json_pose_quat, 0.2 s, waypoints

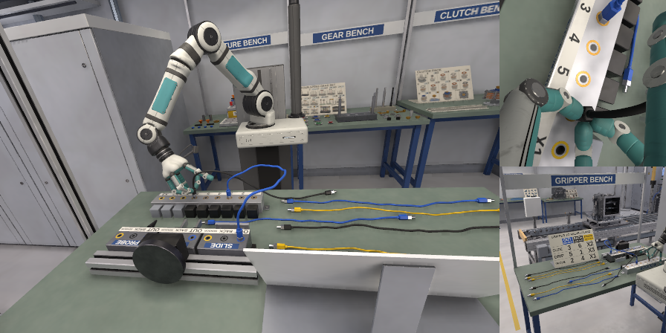R 460 -235 76, 18 53 -83, 85 -51 -14, 9, tips 0 -13 134, 99 -32 140, 10 11 135, -5 8 130, -100 -33 140. Base. Camera 1152 87 473, -90 -14 -41, -10 99 -11
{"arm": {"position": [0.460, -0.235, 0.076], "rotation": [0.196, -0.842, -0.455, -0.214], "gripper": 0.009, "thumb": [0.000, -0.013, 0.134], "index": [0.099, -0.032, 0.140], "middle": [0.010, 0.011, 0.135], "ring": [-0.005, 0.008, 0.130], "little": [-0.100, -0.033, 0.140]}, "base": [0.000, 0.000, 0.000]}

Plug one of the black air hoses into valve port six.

{"arm": {"position": [0.461, -0.234, 0.076], "rotation": [0.197, -0.842, -0.454, -0.214], "gripper": 0.000, "thumb": [0.000, -0.002, 0.125], "index": [0.100, -0.033, 0.140], "middle": [0.001, 0.001, 0.125], "ring": [-0.002, 0.002, 0.127]}}
